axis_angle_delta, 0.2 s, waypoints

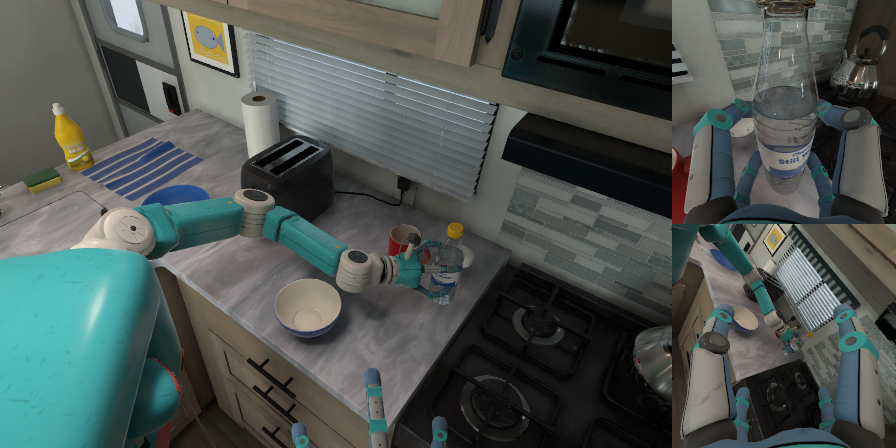R 411 -124 367, 7 97 -22, 100 -7 1, 126, tips 0 -73 123, 72 0 123, 0 72 123, -72 0 123. L 670 313 125, 97 13 -21, 24 -68 69, 76, tips 0 47 123, 43 0 123, 0 -43 123, -45 0 123. Camera 348 -320 819, 9 76 -65, 99 -11 1

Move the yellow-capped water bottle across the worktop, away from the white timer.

right position: 0.0 0.0 0.0; rotation: -0.08 -0.82 -0.56 0.1
left position: -3.7 -3.2 0.7; rotation: 0.00 0.04 -1.00 1.5; gripper: 6.2; thumb: 0.0 -1.5 -0.2; index: -2.6 -0.1 -0.6; middle: 0.0 2.5 -0.6; ring: 2.7 -0.1 -0.6
